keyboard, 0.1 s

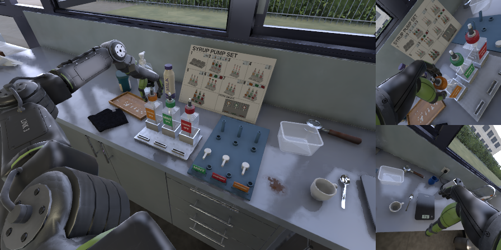R 492 206 208, 0 100 0, 74 0 67, 96, tips 15 -12 123, 21 106 124, 4 106 125, -13 107 122, -28 104 102. L -146 407 646, -1 100 -1, -80 -1 -60, 41, tips 15 -18 125, 24 -75 126, 6 -74 125, -10 -42 60, -22 -39 55. Base. Head 48 41. Camera 578, 0 66 75, 100 0 0

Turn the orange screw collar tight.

L> q9 x1
